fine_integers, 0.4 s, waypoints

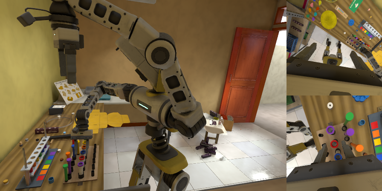R 340 -251 121, 14 30 -94, 91 -41 1, 47. L 439 78 611, 0 0 -100, 0 -100 0, 110. Base. Camera 517 573 693, -55 -79 -27, -83 56 7
33987,-25110,12098,-24559,-15989,-4265,4660,43949,7762,61134,31407,24,23,11000,0,0,0

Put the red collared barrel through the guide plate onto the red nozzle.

33926,-24966,8732,-24541,-15983,-4240,4660,43969,7758,61128,31411,26,23,11000,-6,3,-2
